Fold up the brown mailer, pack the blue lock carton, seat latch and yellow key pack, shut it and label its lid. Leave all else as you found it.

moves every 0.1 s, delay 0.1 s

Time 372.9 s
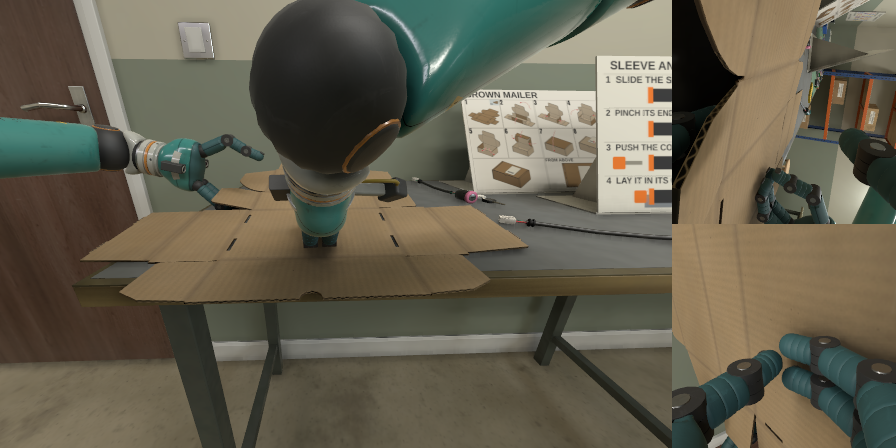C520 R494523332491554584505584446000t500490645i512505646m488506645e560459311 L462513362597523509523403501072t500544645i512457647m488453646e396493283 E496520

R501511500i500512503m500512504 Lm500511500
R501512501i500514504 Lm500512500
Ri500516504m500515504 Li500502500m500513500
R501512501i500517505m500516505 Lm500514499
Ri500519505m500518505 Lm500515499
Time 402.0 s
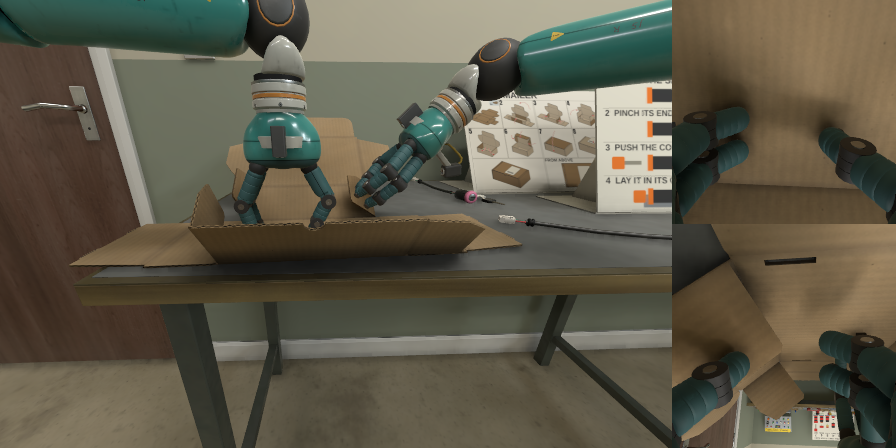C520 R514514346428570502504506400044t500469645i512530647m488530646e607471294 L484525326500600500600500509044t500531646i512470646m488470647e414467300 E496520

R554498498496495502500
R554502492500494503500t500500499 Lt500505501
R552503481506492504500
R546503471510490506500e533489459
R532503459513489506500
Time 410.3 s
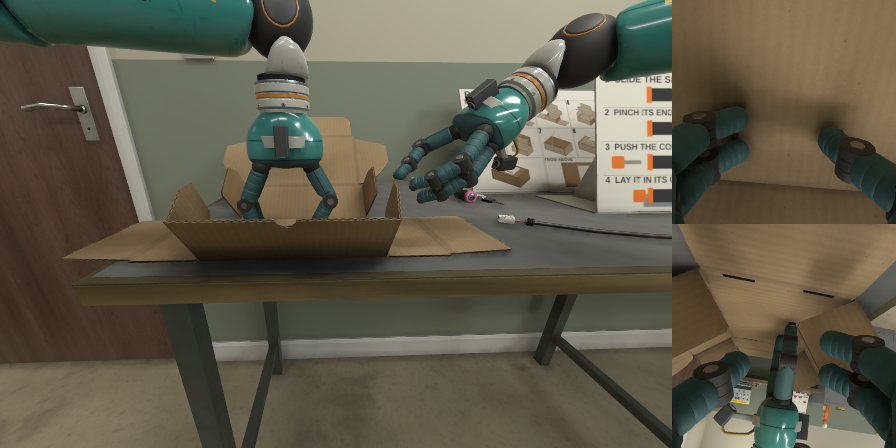C520 R528507334423564497518518403043t500469646i512530647m488530646e621466280 L485526327499600501600501507043t500530645i512470647m488470647e415467300 E496520

R506480514490504503500 L496516497t500501500
R503491508487505513500
R500502503486505519500
R498504502486506521500 Lt500501501
R498504502488505517500
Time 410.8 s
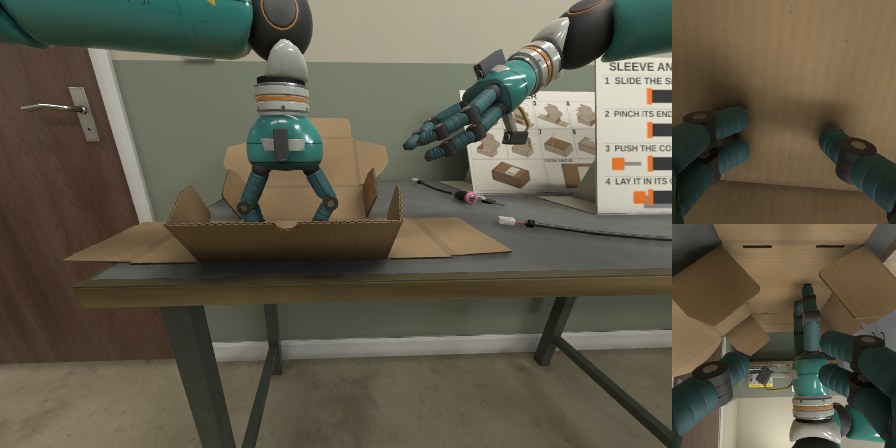C520 R530497339415553492509500400044t500469646i512530647m488530646e620466281 L485526327500600501600500507043t500531645i512470647m488470646e415467300 E496520

R499503501494502509500
hold
Lt500502501
hold
R498501502499500501500t500493500i500507500m500507500
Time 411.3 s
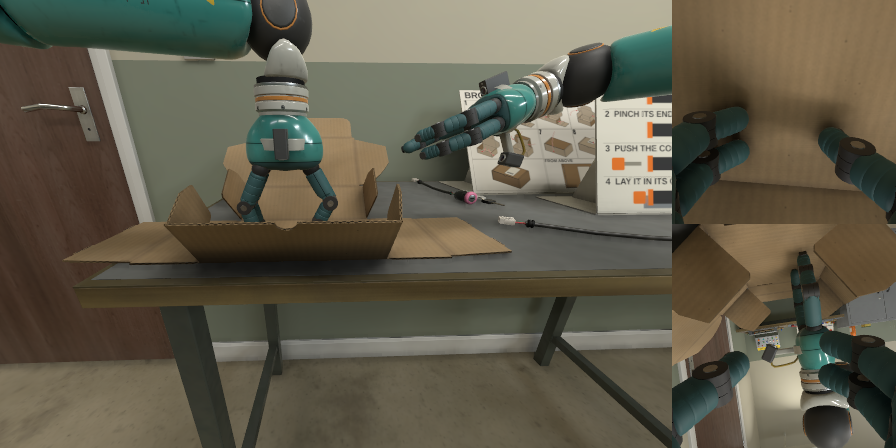C520 R530498340408537491505491401044t500469646i512530647m488530646e620472280 L485526327500600501600500507043t500531645i512470647m488470646e415467299 E496520

R494501504498501502500t500484500i500515500m500516500
R490500506498502502500t500477500i500522500m500523500
R489500507498502502500t500476500i500526499m500526500
R489501507498501503500t500474499i500526499m500523500 Li500498500
R490501507497501503500t500484500m500517500 Lm500489502
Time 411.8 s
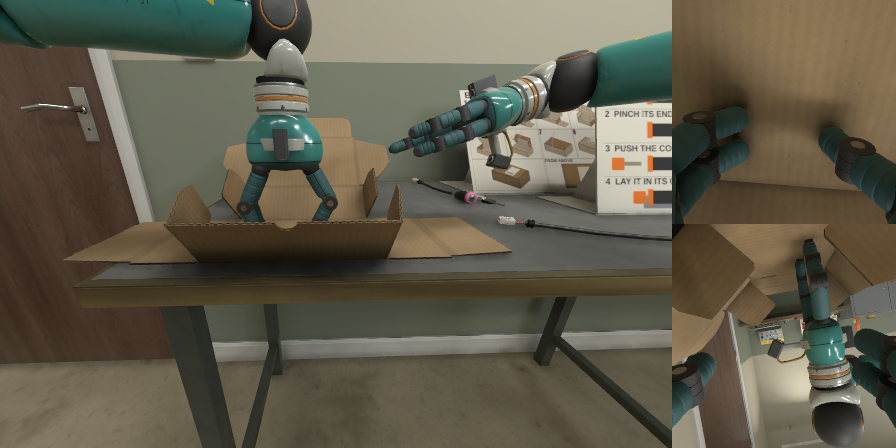C520 R526497342406534492504488401095t500443646i512556647m488556647e619474282 L485526327500600501600500507043t500531646i512470647m488470646e415467299 E496520

R489501507497502503500t500490500i500511500m500511500
R489501506498502503500t500494500i500504500 Lt500503501m500489503
R490501506498502503500m500502500 Li500498501
R490501507498502502500t500499500
R490501506498501502500
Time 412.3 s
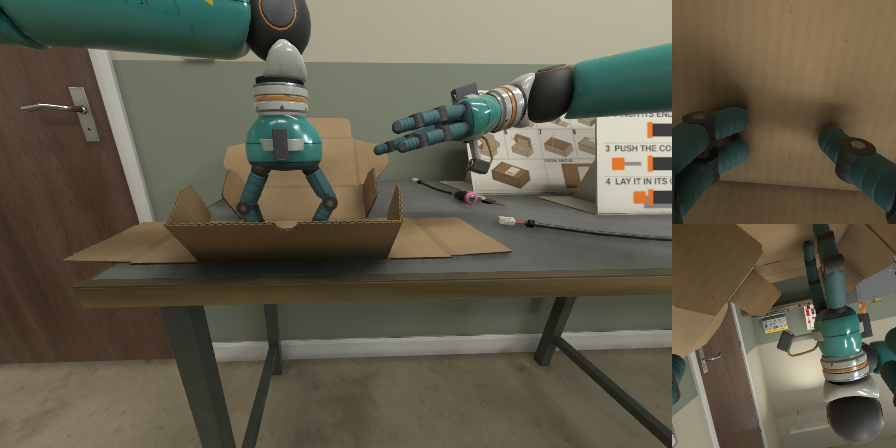C520 R520497345404528494502484401126t500427646i512571647m488571647e615477285 L485526327500600501600500507043t500531645i512470646m488470646e415467299 E496520

R490502505498501502500t500501500
R491502505498501503500
R491503506498501503500
R492503506498502502500
R491503505498502502500
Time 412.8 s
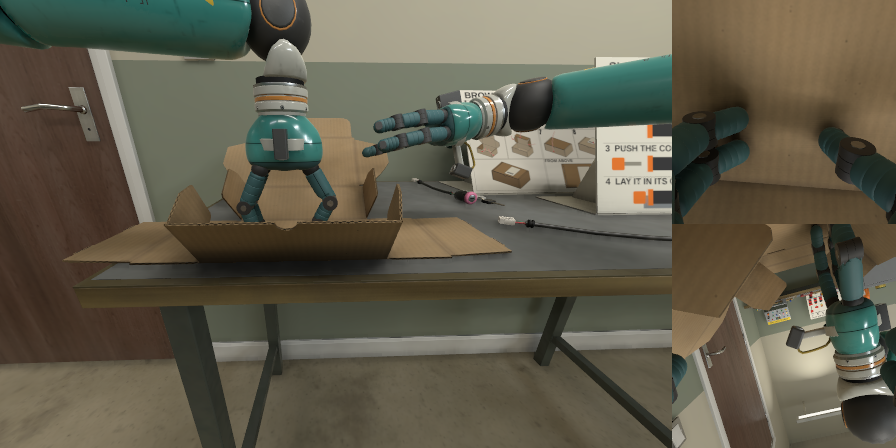C520 R515498347403523495501480402125t500428646i512570647m488571647e612480287 L485526327500600501600500507043t500531645i512470646m488470646e415467299 E496520

R491503504498501502500 Lm500488503
R491503505498501502500
R492503505498501502500
R494504504498501501500
R496506502 Lt500503500
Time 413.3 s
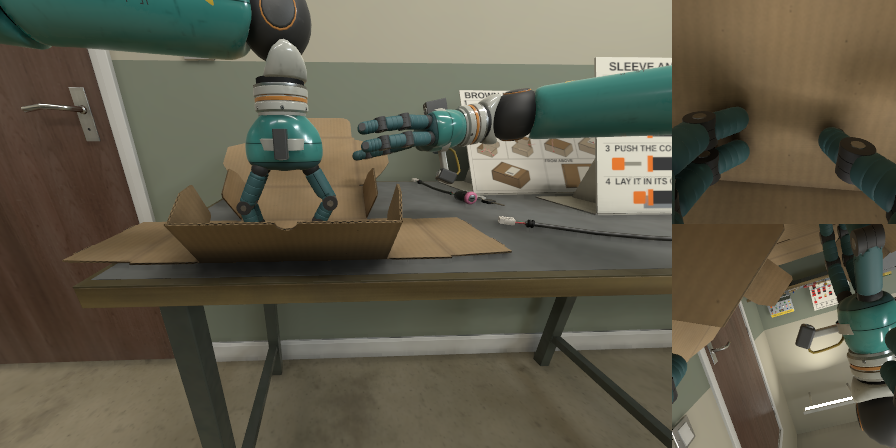C520 R511499349402520496499477403125t500428646i512570647m488571647e609483289 L485526327500600501600500507043t500531645i512470646m488470646e415467299 E496520

R497507501499500500500
R497507500
R498507500 L497516497t500503501
R498507500499501500500 Lm500487503
R498507501
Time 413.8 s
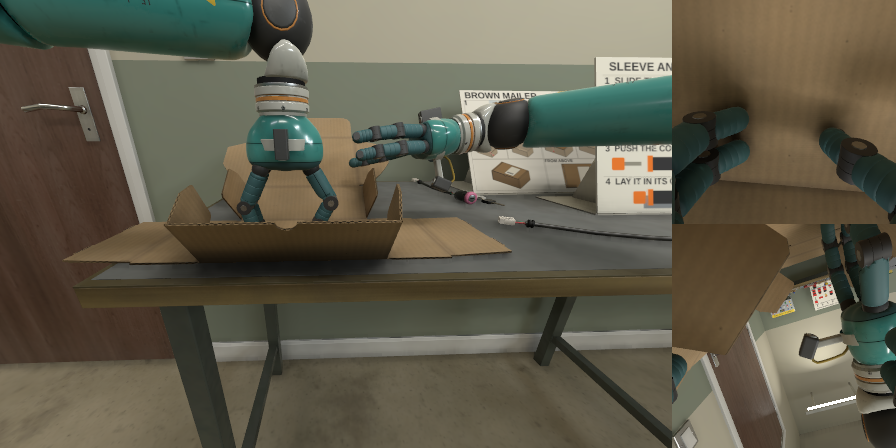C520 R510502349402519496499475403125t500428646i512570647m488571647e608485290 L485526327500600501600500507044t500531645i512470646m488470646e415467300 E496520

R498507501
R498507501
R498506501499500500500
hold
R500501495500500501500
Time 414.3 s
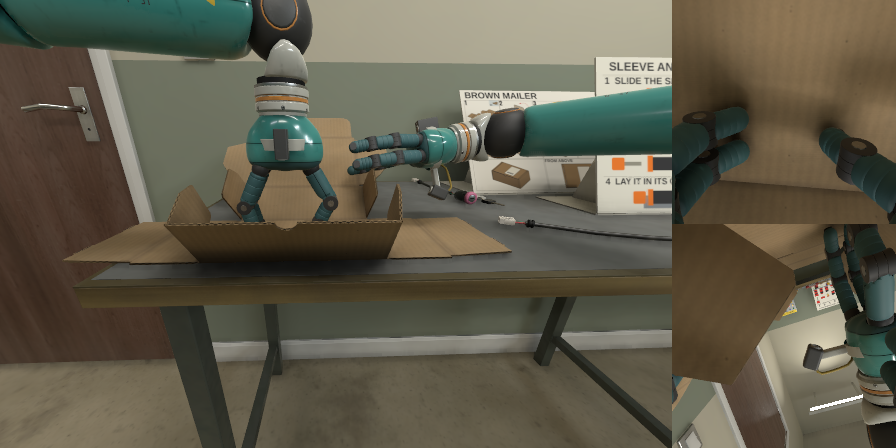C520 R509505349402519496498474403125t500428646i512570647m488571647e607487290 L485526327500600501600500507044t500531645i512470646m488470646e415467299 E496520

R501500482500500503500
R502500471500500505500 Lt500504502i500497502
R503500468501500508500
R503504468501499508500e517512479 Lm500486503
R503508471500499507500
